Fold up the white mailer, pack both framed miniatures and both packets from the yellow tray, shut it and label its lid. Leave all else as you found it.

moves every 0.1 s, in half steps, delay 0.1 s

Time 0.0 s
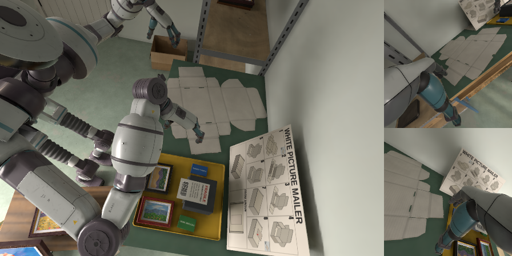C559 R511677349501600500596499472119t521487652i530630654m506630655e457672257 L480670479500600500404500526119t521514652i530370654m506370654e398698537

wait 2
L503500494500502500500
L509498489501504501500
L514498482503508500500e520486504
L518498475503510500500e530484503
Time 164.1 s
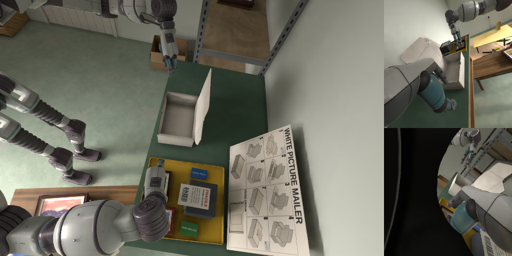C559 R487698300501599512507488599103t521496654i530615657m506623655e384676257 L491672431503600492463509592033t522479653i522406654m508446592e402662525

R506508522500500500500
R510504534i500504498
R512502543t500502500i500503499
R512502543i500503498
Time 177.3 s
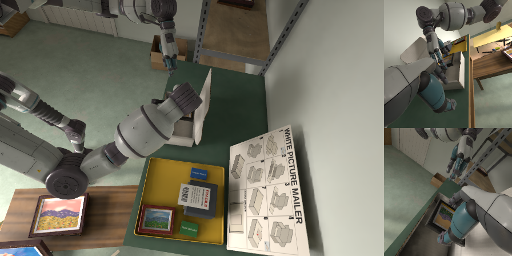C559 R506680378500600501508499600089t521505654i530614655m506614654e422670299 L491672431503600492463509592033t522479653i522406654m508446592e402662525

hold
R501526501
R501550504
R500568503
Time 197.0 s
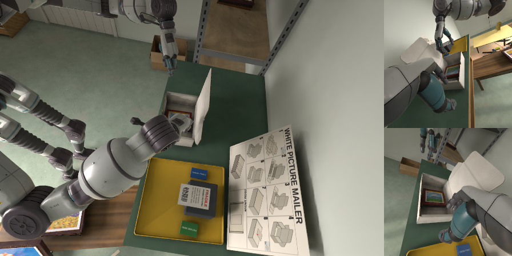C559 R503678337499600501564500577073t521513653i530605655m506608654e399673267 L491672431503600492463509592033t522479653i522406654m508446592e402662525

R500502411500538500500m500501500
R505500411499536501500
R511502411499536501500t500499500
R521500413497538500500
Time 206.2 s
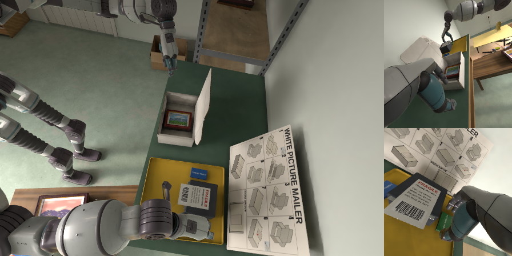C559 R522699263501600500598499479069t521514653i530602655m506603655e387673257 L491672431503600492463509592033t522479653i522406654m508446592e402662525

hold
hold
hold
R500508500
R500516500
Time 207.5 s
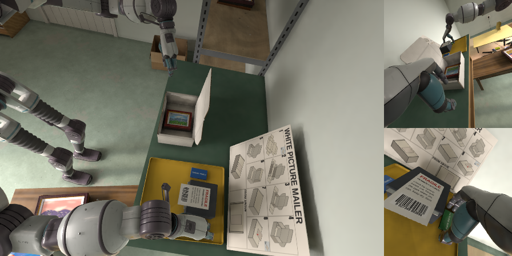C559 R522704263502600499598498479079t521509653i530608655m506608655e385676258 L491672431503600492463509592033t522479653i522406654m508446592e402662525

Rt500502500i500499500m500498500
Rt500506500i500496500m500495500
hold
Ri500496500m500495500
Ri500496500m500495500
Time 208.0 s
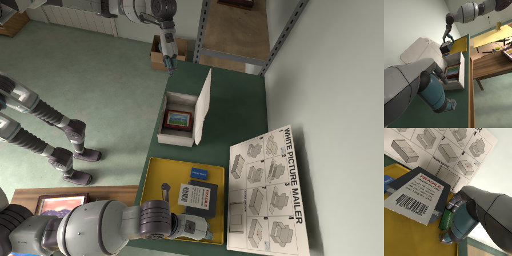C559 R522704263501600499598498479074t521510653i530604655m506605654e385676258 L491672431503600492463509592033t522479653i522406654m508446592e402662525

Rt500505500i500496500m500495500
Ri500495500m500495500
Ri500495500m500495500
Rt500505500i500495500m500495500
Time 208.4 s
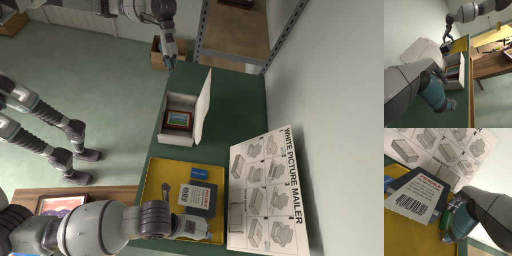C559 R522704263501600499598498479066t521512653i530599655m506598654e385676258 L491672431503600492463509592033t522479653i522406654m508446592e402662525

Ri500495500m500495500
Rt500505500i500494500m500495500
R500510500t500501500m500501500
Ri500494500m500501500
Rt501505500i500498500m500499500
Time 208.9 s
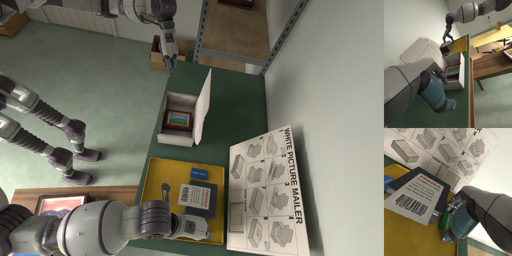C559 R522704263502600499598498479062t521513653i530595655m506596655e385676258 L491672431503600492463509592033t522479653i522406654m508446592e402662525

Rt501509500i500496499m500496499
Rt501510500
R500506500i500495499
R500500500
R500496500
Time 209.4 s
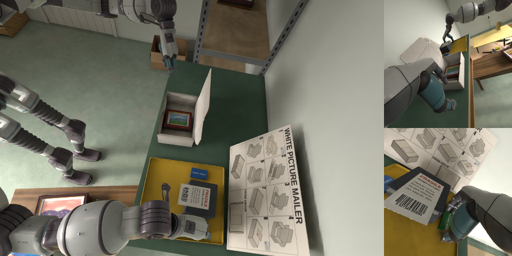C559 R522704263501600500598499479061t521514653i530594655m506595654e385675258 L491672431503600492463509592033t522479653i522406654m508446592e402662525

R500492500
R500490500
R500490500t500506500
Rt500505499i500495499m500496500
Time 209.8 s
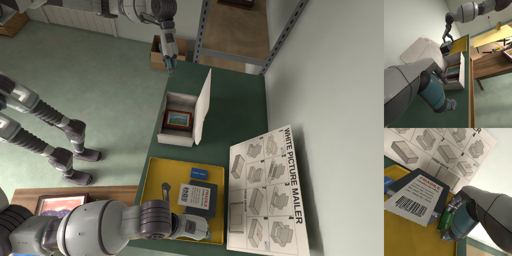C559 R522702263501600499598499479054t522518653i530592654m506593654e386675257 L491672431503600492463509592033t522479653i522406654m508446592e402662525

R501498499t500505499i500495499m500496500
Rt500505499i500495500m500496500
Rt500506500
R496500501t501507500
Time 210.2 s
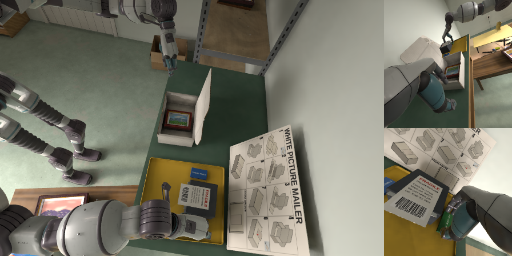C559 R522702263501600499598498479049t521520653i530589654m506590654e386675257 L491672431503600492463509592033t522479653i522406654m508446592e402662525

R480500505501500501500t501508500i500495500m500497500
R463502510501500504500t501509499m500496500
R451502512
R449502512500500506500
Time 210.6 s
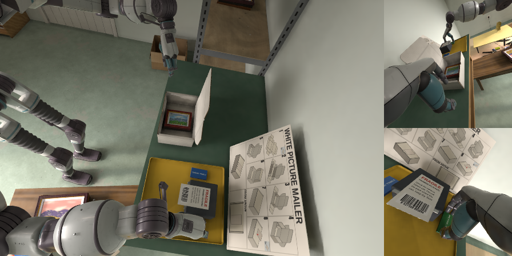C559 R519702264500600500598500479049t521520654i530588655m506590655e383676256 L491672431503600492463509592033t522479653i522406654m508446592e402662525

R449504512501500507500t500506499i500494499m500495499
R451506512501500507500i500494499
R450506513503500506500t500504500i500495499m500496500
R450506513503500506500i500495499
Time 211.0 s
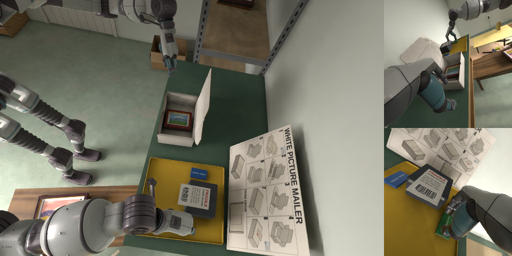C559 R508702266497600500598503478036t522528652i530584655m506585654e376677253 L491672431503600492463509592033t522479653i522406654m508446592e402662525

R449506512500500506500t500504500i500495499m500497500e464498481
R453506511500500506500t500505499i500494499m500496499
R469504507
Rt500502500i500498500m500498500
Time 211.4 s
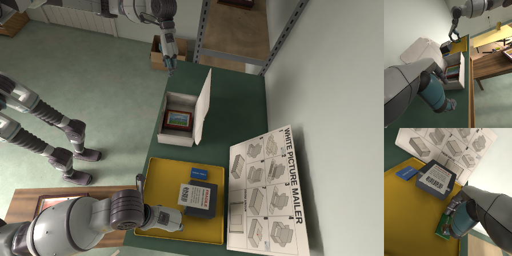C559 R498702269494600500597506478029t522531652i530579654m506582654e369677250 L491672431503600492463509592033t522479653i522406654m508446592e402662525

Rm500498500
Ri500499500
R500500500
R496488501
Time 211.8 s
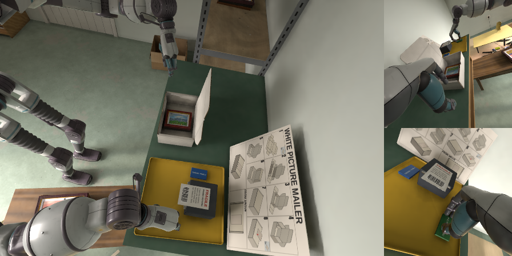C559 R497702269493600500597507478025t522533652i530577654m506579654e368677249 L491672431503600492463509592033t522479653i522406654m508446592e402662525

R493472501t500503500i500498500m500498500
R491460502t500504500i500497500m500498500
R491462502t499498501i500503501m500501501
R494478500t499500501i500501501m500498501
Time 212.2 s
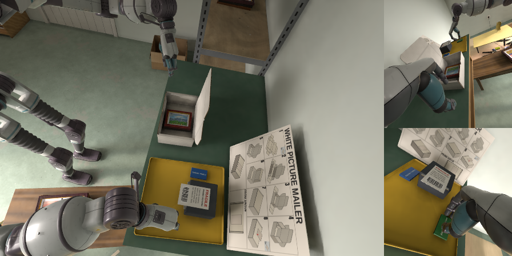C559 R496698269493600501597507478021t522535652i530575654m506578654e368676248 L491672431503600492463509592033t522479653i522406654m508446592e402662525

Rt499503501i500498501m500496501
Rt500506500m500495500
R500500500t500506500i500495500m500494500
Rt500506500i500494500m500494500
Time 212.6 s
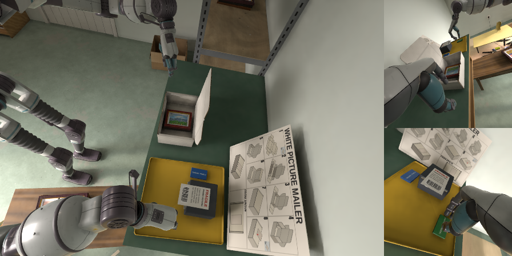C559 R495695269493600501597507478015t522538653i530574655m506574655e368675247 L491672431503600492463509592033t522479653i522406654m508446592e402662525

Rt500505500i500494500m500494500
Rt500505500i500494500m500494500
Rt500506500i500495500 L501500499
Rt500505500
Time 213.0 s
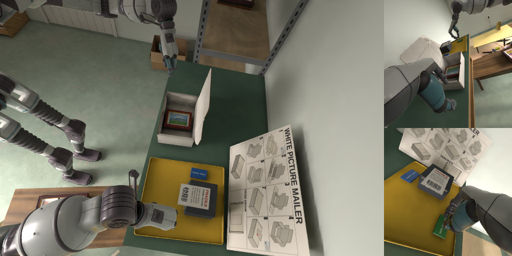C559 R495695270493600501597507478004t522544654i530568655m506567655e368675247 L491672431503600492463509592033t522479653i522406654m508446592e402662525

Rt500506499m500499499
Rt499501499i500498499m500499499
Rt499495501i500506502m500497497
Rt499479504i499520504m501488484
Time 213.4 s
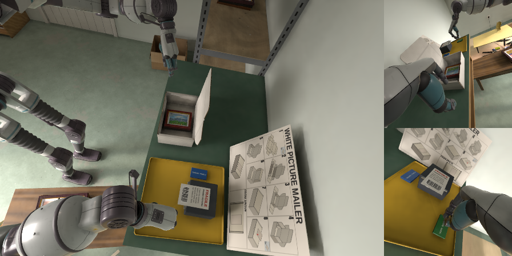C559 R495695270493600501597507478000t522549653i530565655m506564654e368675247 L491672430503600492463509592033t522479653i522406654m508446592e402662525

Rt500463503i496545502m502484461
Rt502455500i494548498m501491451
Rt501463497i493544494m501503459
Rt500474496m501506479
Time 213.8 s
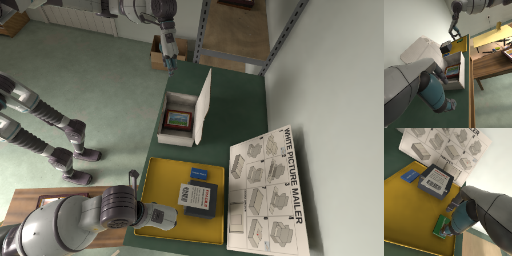C559 R495695270493600501597507478042t521514657i526603659m507548615e368675247 L491672430503600492463509592033t522479653i522406654m508446592e402662525

Rt500485496
Rt500492498m501501498
hold
hold
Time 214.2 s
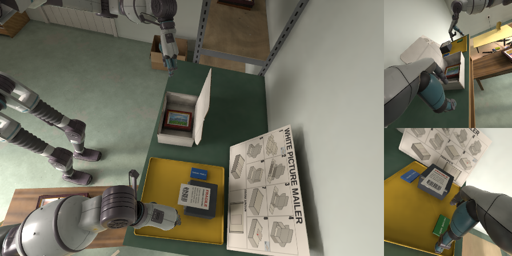C559 R495695270493600501597507478083t522487652i522627654m508554594e368675247 L491672430503600492463509592033t522479653i522406654m508446592e402662525

R500500500500496500500t500501500i500499500
R490502498500484500500t500504501i500496501
R480502496501472499500t500507502i500493501
R473504495501466499500t499509501i499494500
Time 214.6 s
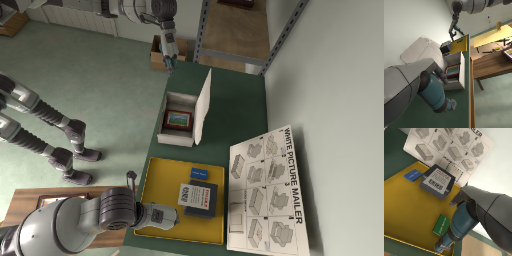C559 R494695269493600500599507485079t522489652i522621655m509554593e367674247 L491672431503600492463509592033t522479653i522406654m508446592e402662525

R475504496503462497500t500511501i500494499
R478506496503462497500t500511500i500497498
R483506496504462499500t500510500
R487506498503462500500t500509500i500497499
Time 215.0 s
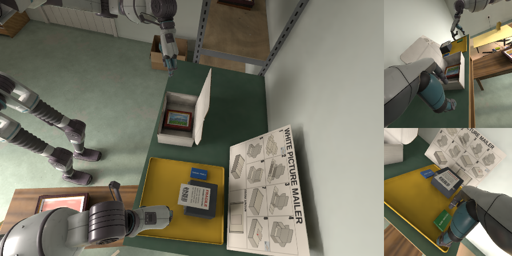C559 R489696269495600499599505512060t522502654i522611655m509554593e361672242 L491672430503600492463509592033t522479653i522406654m508446592e402662525

R494504500503462500500t500508499i500494500
R497504500501464499500t500509494i500491496
R500504500503464497500t501509489i501490490
R501506501503464497500t502509485i501493490
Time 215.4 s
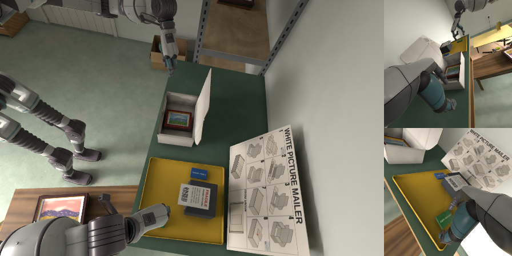C559 R488697269496600498593505537044t522514650i522602653m509554593e360669240 L491672430503600492463509592033t522479653i522406654m508446592e402662525

R504506502504462499500i501496492
R504504502503462500500t501503493i501497494
R506504500501462499500t499501498i501497494
R506504500501464499500t500500499
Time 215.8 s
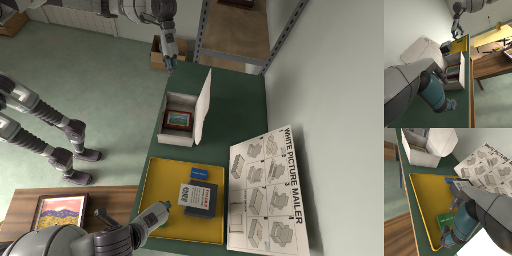C559 R488698269497600499579503561033t524522637i523595641m509554593e363668240 L491672430503600492463509592033t522479653i522406654m508446592e402662525

R507504502501464499500i500500498
R507504502501464499500
R507504502501462499500
R507504499501462499500
